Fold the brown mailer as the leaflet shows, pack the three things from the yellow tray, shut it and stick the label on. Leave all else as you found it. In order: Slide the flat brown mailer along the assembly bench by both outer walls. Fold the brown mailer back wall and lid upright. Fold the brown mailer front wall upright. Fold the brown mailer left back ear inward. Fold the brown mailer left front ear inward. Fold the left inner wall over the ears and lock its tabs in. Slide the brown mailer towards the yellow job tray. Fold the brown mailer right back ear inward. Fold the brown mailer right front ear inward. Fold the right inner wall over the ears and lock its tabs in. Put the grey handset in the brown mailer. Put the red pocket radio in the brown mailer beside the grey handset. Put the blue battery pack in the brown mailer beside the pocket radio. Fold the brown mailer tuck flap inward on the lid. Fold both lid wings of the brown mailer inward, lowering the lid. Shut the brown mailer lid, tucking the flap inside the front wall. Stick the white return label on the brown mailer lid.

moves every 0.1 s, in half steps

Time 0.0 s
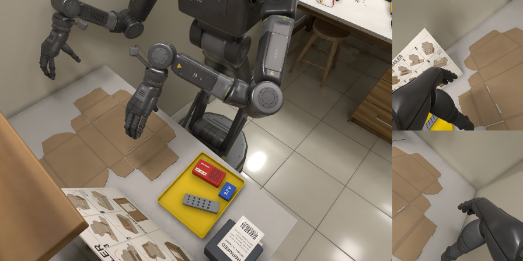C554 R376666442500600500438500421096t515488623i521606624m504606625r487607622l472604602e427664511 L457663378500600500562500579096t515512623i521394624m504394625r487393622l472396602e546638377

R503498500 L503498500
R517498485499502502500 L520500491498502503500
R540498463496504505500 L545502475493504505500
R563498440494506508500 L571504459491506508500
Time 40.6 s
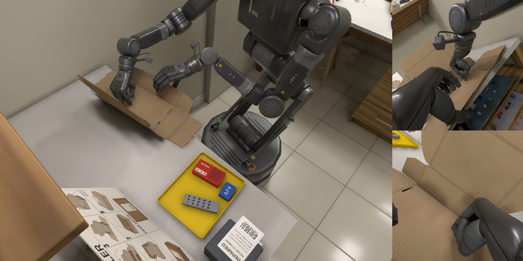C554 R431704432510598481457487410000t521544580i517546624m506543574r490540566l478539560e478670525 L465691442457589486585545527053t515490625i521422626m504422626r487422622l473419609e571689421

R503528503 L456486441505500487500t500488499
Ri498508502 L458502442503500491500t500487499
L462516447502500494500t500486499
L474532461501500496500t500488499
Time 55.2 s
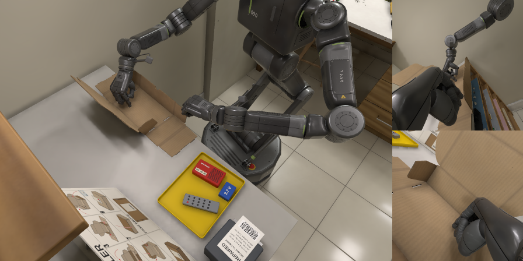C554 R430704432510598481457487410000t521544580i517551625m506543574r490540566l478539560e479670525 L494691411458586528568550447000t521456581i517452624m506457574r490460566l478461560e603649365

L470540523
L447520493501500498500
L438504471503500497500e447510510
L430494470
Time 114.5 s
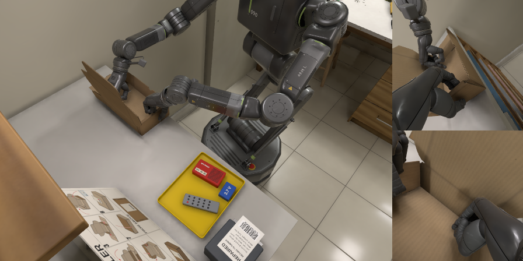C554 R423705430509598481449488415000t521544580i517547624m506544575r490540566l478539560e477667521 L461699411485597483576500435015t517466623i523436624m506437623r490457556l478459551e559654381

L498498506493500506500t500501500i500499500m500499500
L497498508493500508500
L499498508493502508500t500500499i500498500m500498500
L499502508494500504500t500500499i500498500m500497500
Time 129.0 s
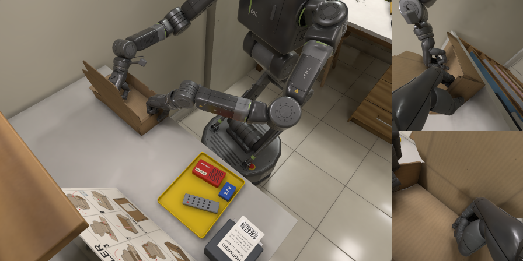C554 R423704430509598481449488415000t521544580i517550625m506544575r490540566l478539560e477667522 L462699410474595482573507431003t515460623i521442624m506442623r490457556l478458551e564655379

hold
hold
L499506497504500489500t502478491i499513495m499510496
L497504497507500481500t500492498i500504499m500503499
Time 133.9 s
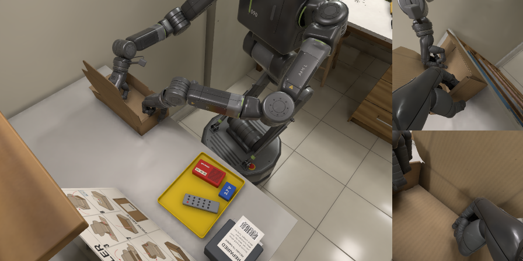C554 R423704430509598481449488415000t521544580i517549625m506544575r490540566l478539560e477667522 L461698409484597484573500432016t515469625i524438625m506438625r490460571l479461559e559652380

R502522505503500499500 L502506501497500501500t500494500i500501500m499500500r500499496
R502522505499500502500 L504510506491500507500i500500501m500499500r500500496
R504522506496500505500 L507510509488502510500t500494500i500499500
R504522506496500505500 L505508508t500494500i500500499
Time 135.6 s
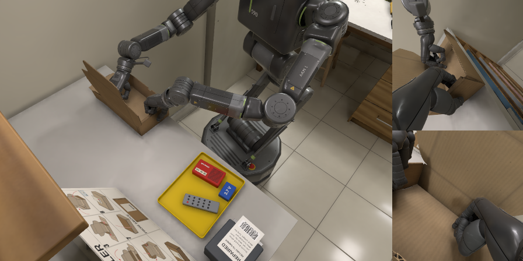C554 R424705431501596473450477416000t521544580i517550625m506544575r490540566l478539560e480671526 L462699410481596480573500431004t514460623i523442625m506442623r490459557l478459552e560653380

L498530495507500492500t503483493i499507498m499504499l500499499
L496532494t503484494r500499499
L496534494
Ri498509501 L498536493502500494500t503484494i499506498m500503499
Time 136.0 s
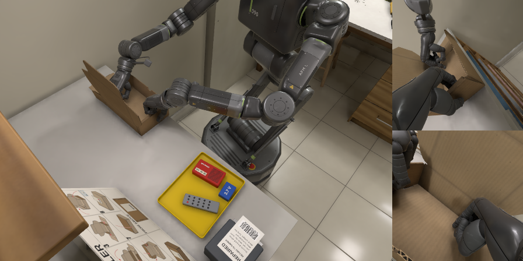C554 R424705431501596473450477416000t521544580i517552626m506544575r490540566l478539560e480671526 L461700410483597483573501431004t514462624i523443624m506442623r490457555l478458551e559653381

Ri499508501 L498536493
L498538493t502484494
L499538491
Ri499507501 L499538491i499504499
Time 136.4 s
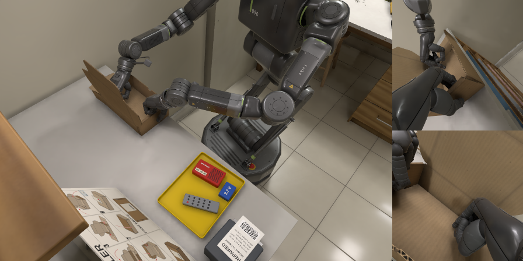C554 R424705431501596473450477416000t521544580i517552626m506544575r490540566l478539560e480671526 L461700410483597483572500431005t514463624i523443624m506443623r490457554l478458551e559653382

L499538491t502484495
L499540491m500501500
Ri499505501
hold
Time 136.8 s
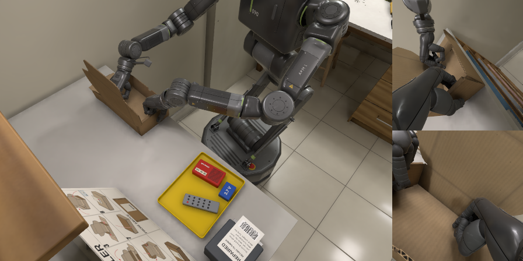C554 R424705431501596473450477416000t521544580i517551626m506544575r490540566l478539560e480671526 L461700410483597482572500431005t514464624i523444624m506443623r490457553l478458551e559653382

hold
hold
Ri499505501
hold
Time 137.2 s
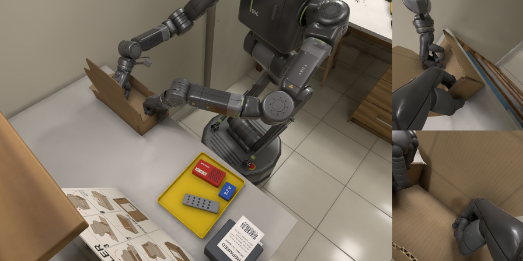C554 R424705431501596473450477416000t521544580i517551625m506544575r490540566l478539560e480671525 L461700410483597482572500431005t514464624i523444624m506443623r490457553l478458551e559653382

hold
hold
Ri499505501
Lt503481493i499505498m500502499
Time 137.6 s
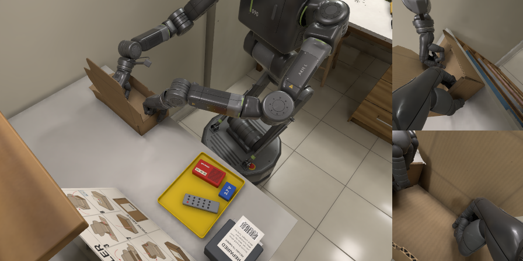C554 R424705431501596473450477416000t521544580i517551625m506544575r490540566l478539560e480671525 L461700410483597482572500431005t514464624i523444624m506443623r490457553l478458551e559653382

L500534489t504471488i499510496m500507497r499500503l501500501
L500528489t505464482i498513494m499510495
L500522489i498513494
Ri499505501 L499518491i497514494m499510495r500500502
L499516491t505465482
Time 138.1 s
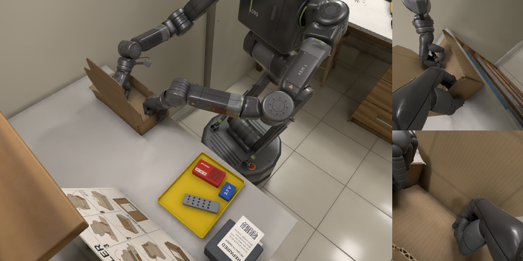C554 R424705430501596473450477416000t521544580i517550625m506544575r490540566l478539560e480671526 L461700410484597482572499431004t514462624i523444624m505444623r490457554l478458551e559653381

hold
hold
R499494502 L498514493
R499466502 L498512493
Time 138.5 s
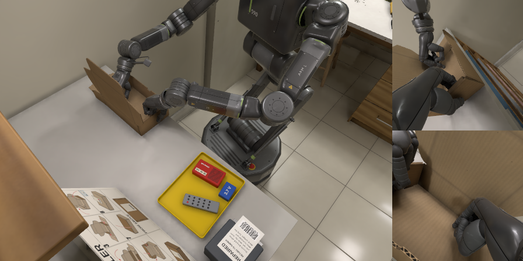C554 R424704431502597474450478416000t521544580i517551625m506544575r490540566l478539560e480671526 L461700410484597482572499431004t514462624i523443624m505443623r490457554l478458551e559653381

R500424500 L500510494
R505394504i500499500 L503508497
R520390520i500497499 L505506498
R534402534
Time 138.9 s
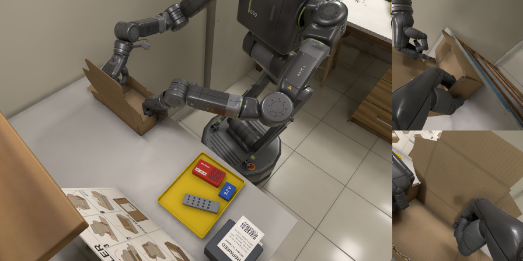C554 R426684433501597474450478416000t521544580i517549625m506544575r490540566l478539560e476667529 L461700409485597483572499431004t514462624i523443625m505443623r490457554l478458551e559653381

R543430544
R543458544 L504506495503500499500
R530482528 L506508483503506499500
L508508467503510499500
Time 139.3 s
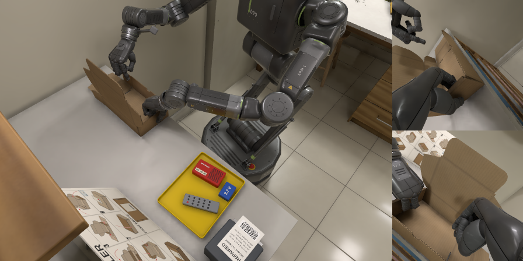C554 R433676441501597474450478416000t521544580i517548624m506544575r490540566l478539560e476666537 L461700408484597483570500429004t514461624i523443625m505443623r490457555l478458551e559653381

R503498499 L509508452503514499500
L510508444503518499500i498516493m500512494l500500499
L510508438503520499500
L510510438501520498500
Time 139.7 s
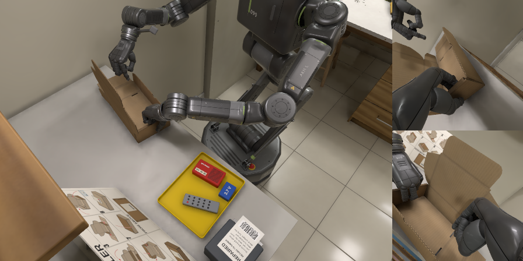C554 R433676441502597474450478416000t521544580i517548624m506544575r490540566l478539560e476666537 L462700397481597486561500420003t514461624i524443625m505443623r490457554l478458551e560651380

L510510440501520498500
L510510444501520498500
L508510450503518499500
L507510458501514498500
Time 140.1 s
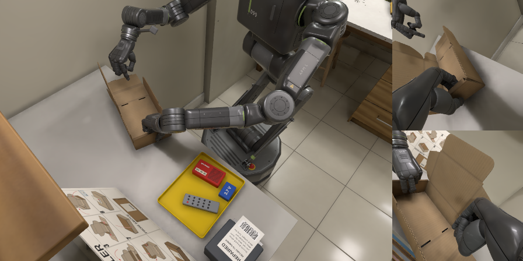C554 R433676441502597474450478416000t521544580i517548624m506544575r490540566l478539560e476666537 L463700387479597489549501413003t514461624i524443625m505443623r490457554l478458550e558649380

L506510472501508498500
hold
hold
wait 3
R503498497
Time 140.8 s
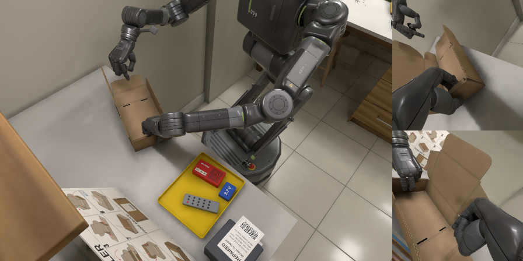C554 R433676441502597474450478416000t521544580i517548624m506544575r490540566l478539560e476666537 L463700385479597490547501412003t514461624i524443625m505443623r490457554l478458550e557649380

hold
hold
hold
R501500498 L503498499500500500500
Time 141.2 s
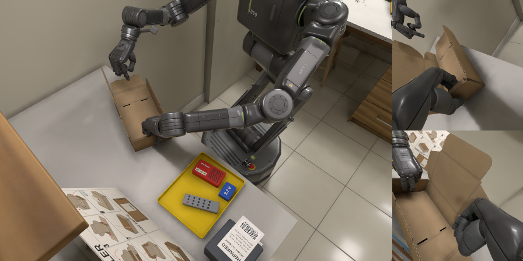C554 R433676440502597474450478416000t521544580i517548624m506544575r490540566l478539560e476666537 L463700385479597490547501412003t514461624i524443625m505443623r490457555l478458550e557649380

hold
hold
R504496501
hold
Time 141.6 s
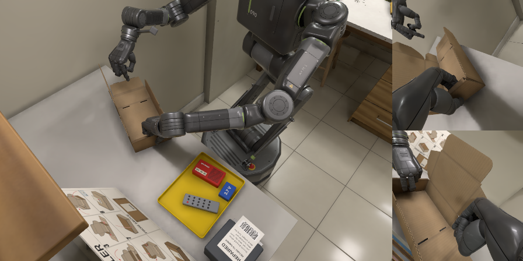C554 R433676440502597474450478416000t521544580i517548624m506544575r490540566l478539560e476666537 L463700385479597489547501412004t514462624i524444625m504443623r490457555l478458550e557649380

R502498501500504500500 L502500501t504475489i497511495m501509495
R498500495498512495500 L502506501499500497500t501493498i499503499m500503499
R496502488494522487500 L504510500498500495500t500501500i500499500m500499500
R493502485494528483500 L504512500496500494500t500501500i501498500
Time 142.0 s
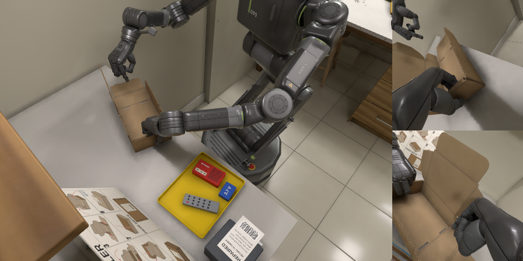C554 R432676439504596472442479421000t521544580i517548624m506544575r490540566l478539560e476667535 L463700385480597488547499412006t514463624i524443625m505442624r490457555l478458550e556648380

R492504482494532483500 L503512499496500494500t500501500i501498500m499498500
R492504482492534482500 L504512500496498494500t500502500i500498500m499498500
R494504483492534482500 L504508500496498494500t500508499i500494500m500493500l500501501
R494502487495528485500 L504490500t501509499i499495500m501493501r500502505l501502505
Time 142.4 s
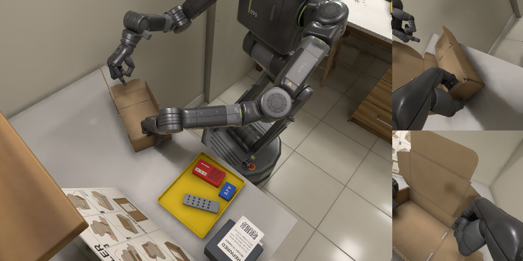C554 R430677435509593465423484438000t521544580i517548624m506544575r490540566l478539560e479670530 L463700385482597485547495412012t514467624i525439625m504439624r490457554l478459550e555647381

R495500490496520488500 L503466499t501506500i499495501r500503510l501501504
R498498495498512495500 L501434498m502499501r500502507l501501506
L504412501502498501500r500502504
R506498502 L512414509504490500500t500499500r500500502l501501504
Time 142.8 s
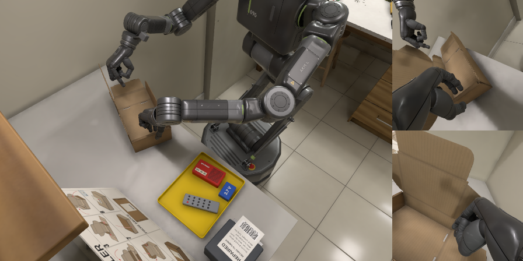C554 R429678434510592462417487446000t521544580i517548624m506544575r490540566l478539560e479671528 L463687385484597485548495413023t515473624i524434626m506434625r490460563l478461557e556643378

L519428513510482497500r500500502
L523454517514474497500r500500502l500500502e530492477
L527476521517468495500l500500501
L530488522517466495500r500500501
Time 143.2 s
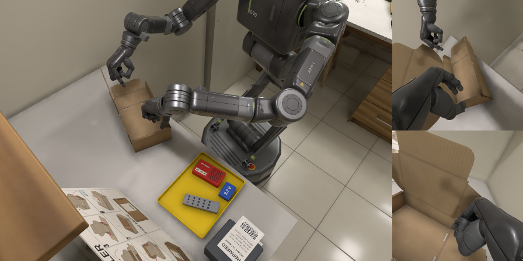C554 R430678434510592462417487446000t521544580i517548624m506544575r490540566l478539560e480671528 L468679389489599492564501424023t515472624i524434626m506435625r490460565l479461559e562641373

L530490522515468495500
L530490522515468495500
L528488523514470497500
L523490517512474496500
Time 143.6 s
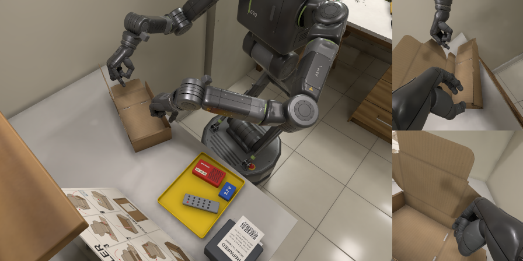C554 R430678434510592462417487446000t521544580i517548624m506544575r490540566l478539560e480671528 L474677394493600500580506440022t515472624i524434626m506435625r490460566l479461559e570643370

L519492513510480497500
hold
L503498503502496501500
hold
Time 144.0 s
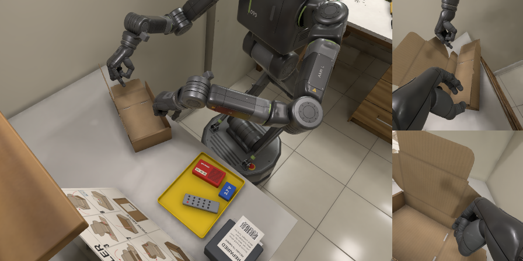C554 R430678434510592462417487446000t521544580i517548624m506544575r490540566l478539560e480671528 L476676395493600502584507446022t515472624i524434626m506435625r490460566l479461559e573644369

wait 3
L503496503
R501496503 L507496505
hold
L504496501
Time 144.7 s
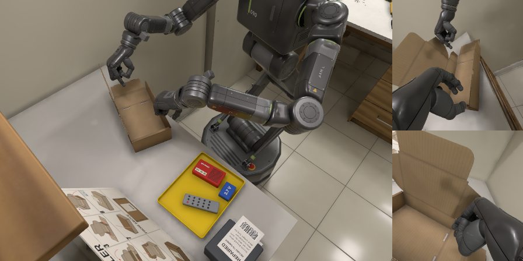C554 R430678434510592462417487446000t521544580i517548624m506544575r490540566l478539560e479671528 L476676395493600502584507446022t515472624i524434626m506435625r490460566l479461559e574644369

hold
hold
B500501499
B504505490
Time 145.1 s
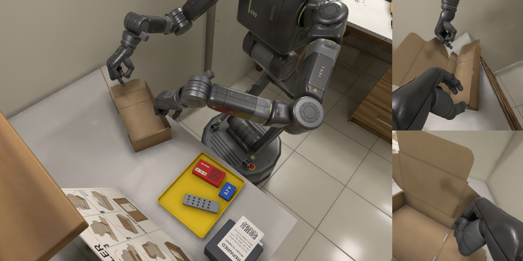C554 R430678434510592462417487446000t521544580i517548624m506544575r490540566l478539560e480671528 L476676395493600502584507446022t515472624i524434626m506435625r490460566l479461559e574644369

B510513473
L501500498 B516522454
B520529443
B522531439
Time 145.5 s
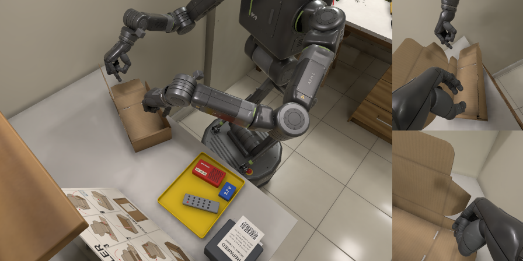C554 R424677442506592461411487456000t521544580i517548624m506544575r490540566l478539560e484671528 L466676398493600503577507437022t515472624i524434626m506435625r490460566l479461559e559644360

B521528444
B516522455
R503498509 B509513473
hold
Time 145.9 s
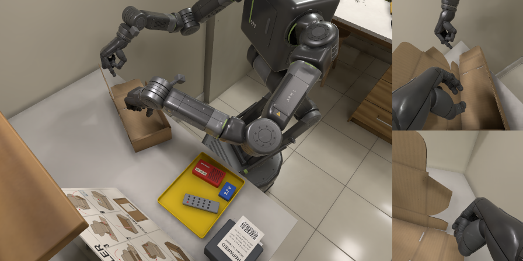C554 R418678448501592461406487468000t521544580i517548624m506544575r490540566l478539560e490671529 L454676399494600504568507427022t515472624i524434626m506435625r490460566l479461559e542644351

hold
L504496504500500500500
hold
hold
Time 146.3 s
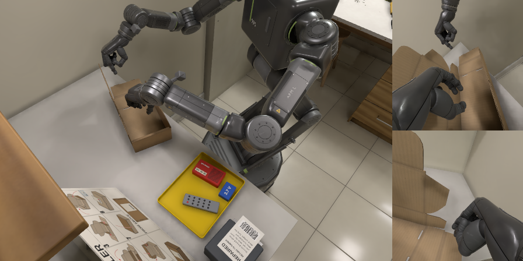C554 R419677450500592461406487468000t521544580i517548624m506544575r490540566l478539560e490671529 L454676401494600504568507427022t515472624i524434626m506435625r490460566l479461559e542644351

hold
L502498500
hold
hold
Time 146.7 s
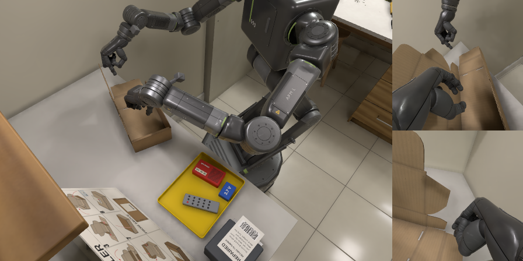C554 R418678450501592461406487468000t521544580i517548624m506544575r490540566l478539560e490671528 L454676401494600504568507427022t515472624i524434626m506435625r490460566l479461559e542644351

hold
R487514489500502500500 L494530497498504502500
R471530475498504500500 L486564497498506504500
R454542463498504500500 L488582497498506502500
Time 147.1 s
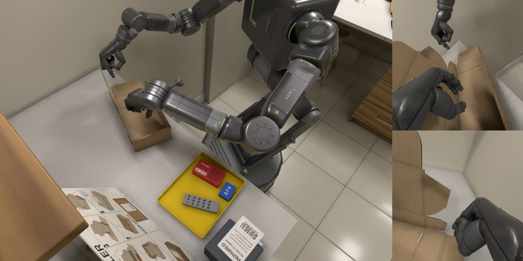C554 R416681447500592460406487470000t521544580i517548624m506544575r490540566l478539560e489671526 L453682400493600504566507425022t515472624i524434626m506435625r490460566l479461559e542647353

R446544458500502500500 L496580498
R451538465 L502578500
R465528474 L502574502
R481514488 L502556500
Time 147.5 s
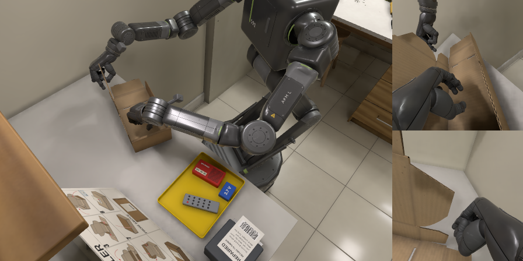C554 R405689440501592461405488470000t521544580i517548625m506544575r490540566l478539560e486668516 L452699400493600503565507425022t515472624i524434626m506435625r490460566l479461559e543654356

L502536502
L502524502
L502520502
L504522500
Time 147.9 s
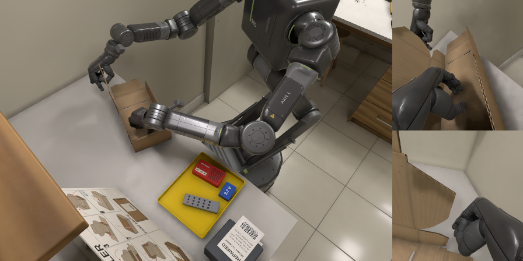C554 R405689439500592460405487470000t521544580i517548625m506544575r490540566l478539560e486668515 L452704400493600503565507425023t515472624i524434626m506435625r490460566l479461559e543656357

hold
R498500498 L502520500500500500500t501500501
hold
hold
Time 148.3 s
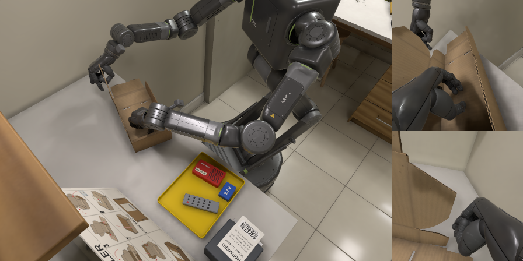C554 R405690439500592460405487470000t521544580i517548624m506544575r490540566l478539560e486668515 L451704400492600502565507425022t515472624i524434626m506435625r490460566l479461559e543656357

hold
R498498502 Lt500500501
R496500502
hold
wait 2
